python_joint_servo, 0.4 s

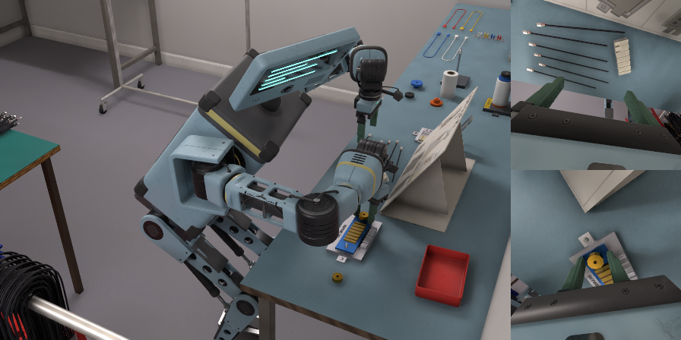R joints 130 23 -89 107 95 -92 20, 463 -52 38, -1 0 -100, 90 -44 -1, 40. L joints 140 60 -79 129 -71 103 -115, 397 253 135, 1 0 -100, -12 -99 0, 110. Torso joints 257. Base. Camera 673 -1390 1091, -31 77 -56, 93 36 -2
right.servo_j([2.267, 0.399, -1.547, 1.875, 1.652, -1.605, 0.358])
right.gripper.move(0.040)
left.servo_j([2.441, 1.049, -1.383, 2.246, -1.236, 1.794, -2.015])
left.gripper.move(0.110)
torso.move(0.257)
base.move(0.000, 0.000, 0.000)

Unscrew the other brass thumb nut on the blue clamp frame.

right.servo_j([2.295, 0.403, -1.577, 1.878, 1.670, -1.573, 1.270])
